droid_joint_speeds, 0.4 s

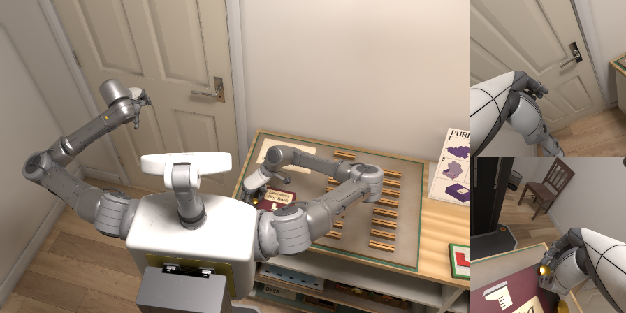R joints 53 49 -76 95 -75 57 104, 450 -92 93, 0 -2 -100, -47 88 -1, 18, tips 16 34 134, 25 68 136, 6 68 135, -11 46 61. L joints 39 69 -18 131 60 -94 55, 585 337 397, 0 0 -100, -100 0 0, 104, tips 9 10 133, 25 -112 135, 7 -113 135, -11 -113 131. Torso joints 823. Base. Camera -467 -243 1523, 61 14 -78, 15 -99 -6

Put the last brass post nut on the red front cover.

[-0.06, 0.15, -0.01, 0.22, -0.29, -0.43, 0.78, 0.97, -0.002, -0.003, 0.002, 0.000, 0.000, 0.000, 0.000, 0.000, 0.000, 0.000, 0.000, 0.000, 0.00, 0.00, 0.00, -0.01, 0.00, 0.00, 0.00, 0.00, 0.000, 0.000, 0.000, 0.000, 0.000, 0.000, 0.000, 0.000, 0.000, 0.000, 0.000, 0.000, 0.000, 0.000, 0.000, 0.000]
